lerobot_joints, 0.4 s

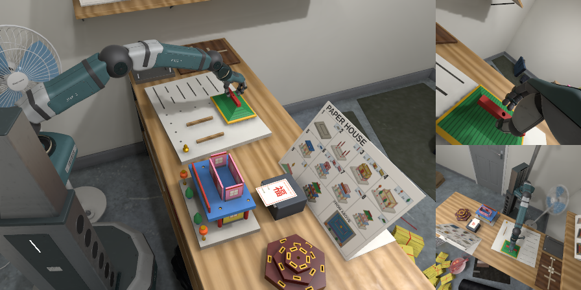R joints 61 64 49 30 11, 454 -674 105, 11 4 -99, 34 -94 0, 28, tips 15 25 125, 24 69 125, 7 68 125. Torso joints 611. Base. Camera -655 -549 928, 70 -4 -72, -4 -100 1
{"j1.pos": 61.2, "j2.pos": 63.7, "j3.pos": 48.8, "j4.pos": 30.1, "j5.pos": 10.8, "grip.pos": 30, "thumb_x.pos": 15.3, "thumb_y.pos": 25.1, "thumb_z.pos": 124.5, "index_x.pos": 24.3, "index_y.pos": 68.8, "index_z.pos": 125.0, "middle_x.pos": 6.8, "middle_y.pos": 68.2, "middle_z.pos": 125.3, "t1.pos": 611.1, "forward.pos": 0.0, "left.pos": 0.0, "turn_left.pos": 0.0}

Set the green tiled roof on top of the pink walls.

{"j1.pos": 61.2, "j2.pos": 64.6, "j3.pos": 49.9, "j4.pos": 27.8, "j5.pos": 10.9, "grip.pos": 30, "thumb_x.pos": 15.5, "thumb_y.pos": 24.8, "thumb_z.pos": 124.5, "index_x.pos": 24.3, "index_y.pos": 68.9, "index_z.pos": 125.0, "middle_x.pos": 6.7, "middle_y.pos": 68.3, "middle_z.pos": 125.3, "t1.pos": 611.1, "forward.pos": 0.1, "left.pos": 0.0, "turn_left.pos": 0.0}
